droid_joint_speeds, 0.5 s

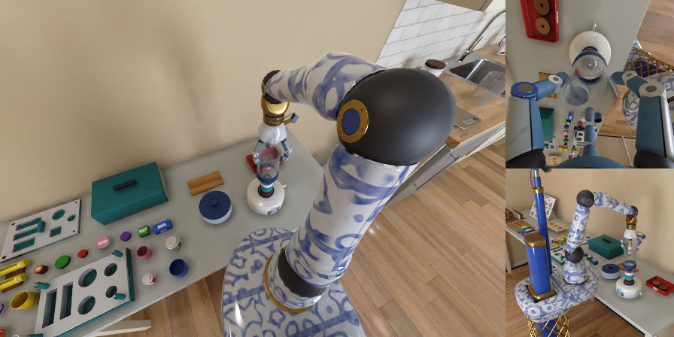R joints 60 9 55 114 -9 60 -168, 423 -56 322, 0 0 -100, -98 20 0, 74, tips 0 -44 146, 39 22 146, -40 23 146. Torso joints 573. Base. Head -17 53. Camera 11 130 829, 58 -17 -80, -29 -96 0

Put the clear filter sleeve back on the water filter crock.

[-0.20, 0.30, -0.16, 0.23, -0.33, -0.40, 0.29, 0.59, 0.000, 0.000, 0.000, 0.000, 0.000, 0.000, 0.000, 0.000, 0.000, 0.000, 0.000, 0.000, 0.000, 0.00, 0.00]
